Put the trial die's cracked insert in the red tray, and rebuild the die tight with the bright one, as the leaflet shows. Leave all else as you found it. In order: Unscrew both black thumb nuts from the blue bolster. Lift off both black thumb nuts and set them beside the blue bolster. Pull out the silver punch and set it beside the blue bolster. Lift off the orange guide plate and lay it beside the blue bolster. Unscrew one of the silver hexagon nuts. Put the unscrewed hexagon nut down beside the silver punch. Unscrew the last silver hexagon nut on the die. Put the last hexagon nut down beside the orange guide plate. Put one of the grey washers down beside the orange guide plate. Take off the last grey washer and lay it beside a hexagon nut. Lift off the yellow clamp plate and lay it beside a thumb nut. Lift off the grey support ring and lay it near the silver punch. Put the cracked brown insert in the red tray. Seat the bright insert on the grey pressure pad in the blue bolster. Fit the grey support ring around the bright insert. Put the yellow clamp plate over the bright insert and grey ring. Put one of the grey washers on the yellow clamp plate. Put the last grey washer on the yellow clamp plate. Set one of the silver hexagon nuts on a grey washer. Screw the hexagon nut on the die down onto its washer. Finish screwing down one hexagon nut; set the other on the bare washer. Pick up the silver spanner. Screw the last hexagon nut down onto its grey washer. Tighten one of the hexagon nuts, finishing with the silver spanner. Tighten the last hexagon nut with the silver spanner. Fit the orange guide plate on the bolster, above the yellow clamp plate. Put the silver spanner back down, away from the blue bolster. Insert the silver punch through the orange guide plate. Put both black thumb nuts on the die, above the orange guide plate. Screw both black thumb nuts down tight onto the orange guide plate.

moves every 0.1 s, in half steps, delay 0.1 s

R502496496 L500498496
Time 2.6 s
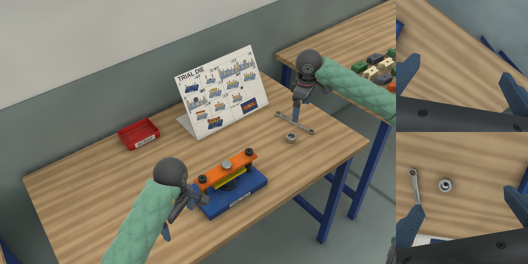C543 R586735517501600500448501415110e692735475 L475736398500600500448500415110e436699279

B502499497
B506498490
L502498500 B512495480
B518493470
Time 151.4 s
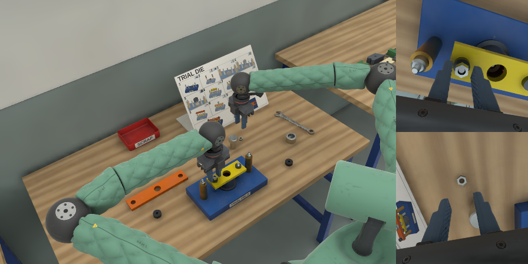C543 R531771541500600500558500418032e655700514 L501765464500600500585500553027e407705381

L502496498502610500500
L502498498500608500500e498522508
L502498498500610500500
L502498498500606500500
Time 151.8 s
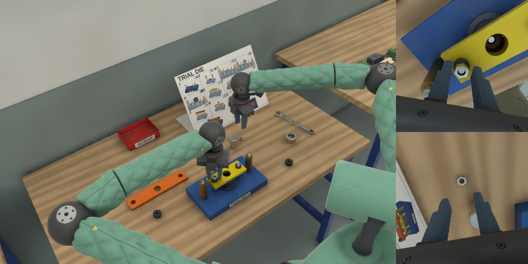C543 R531771541500600500558500418032e655700514 L501765465500600500596500472027e406709382

L500498498500608500500e500520508
L500496500502610500500
L502496498502608500500
L502498498500608500500e500524510
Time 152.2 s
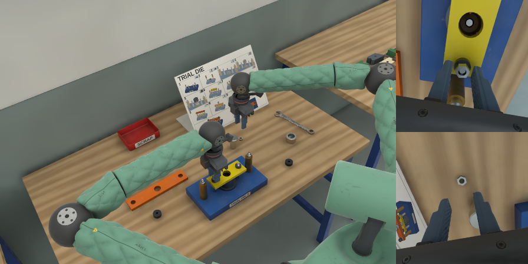C543 R531771541500600500558500418032e655700514 L501765465500600500545500411027e406713382

L502498498500608500500
L502498498500610500500e502520510
L502498498500608500500
L502496500500610500500e502520510
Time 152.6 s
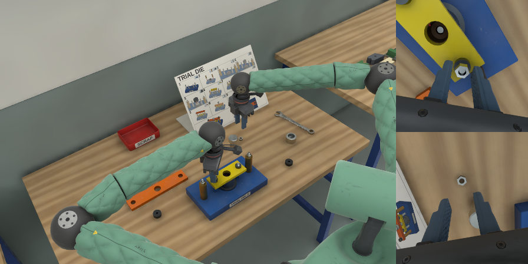C543 R531771541500600500558500418032e655700514 L501765464500600500465500406027e406717383

L502498498500610502500
L502498498500610502500e502518510
L502498498500610500500
L502496500500608500500
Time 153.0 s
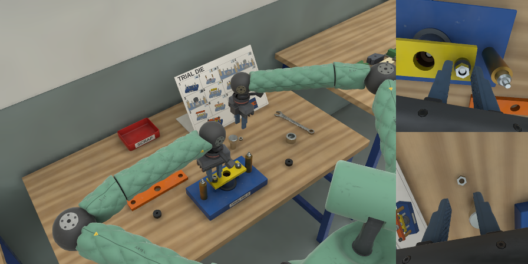C543 R531771541500600500558500418032e655700514 L501765464500600500407500463027e406720384

L500498498500588500473e502514506
L500498498500544500500
L502496498
hold
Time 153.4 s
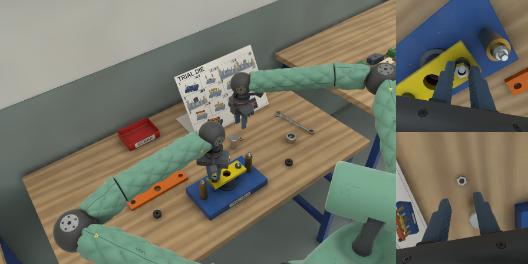C543 R531771541500600500558500418032e655701514 L501765464500600500403500523017e405722384

L502496498500478500500
L502496498500436500500
L502496498500402500500
L502496498500392500500e504488504
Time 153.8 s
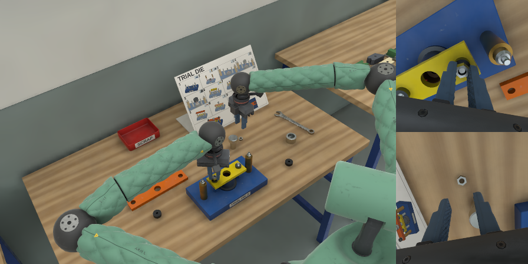C543 R531771541500600500558500418032e655700514 L501765464500600500400500502016e405721384

L502496498500392500500
L502496498500390500500
L502496500500390500500e504488504
L502496500500392500500
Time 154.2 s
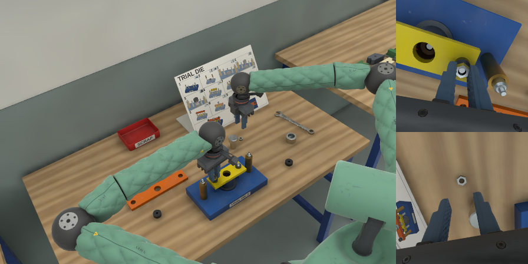C543 R532771541500600500558500418032e655700514 L501765464500600500431500427016e405719384

L504496500500392500500
L504496500500392500500e504486504
L504496500500392500500
L502496500500392500500
